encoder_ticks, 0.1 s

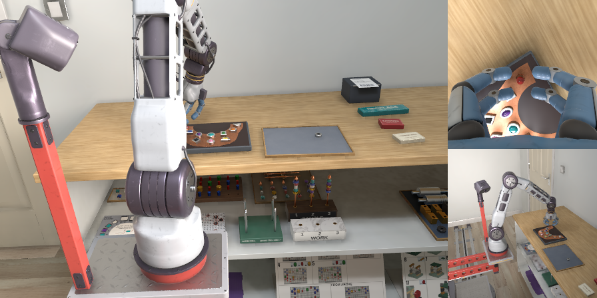R joints 9 14 116 26 47 3, 810 -1 55, 17 29 -94, 86 -50 0, 28, tips 18 -22 131, 18 22 131, -18 21 130, -18 -22 130. Torso joints 216. Base. Camera -352 -149 518, 89 2 -45, -1 -100 -5
2155,2202,3366,2342,2577,2087,28,18,-22,131,18,22,131,-18,21,130,-18,-22,130,216,0,0,2048

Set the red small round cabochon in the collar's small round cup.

2141,2209,3373,2353,2560,2088,28,18,-22,130,18,22,130,-18,22,130,-18,-22,130,216,0,0,2048
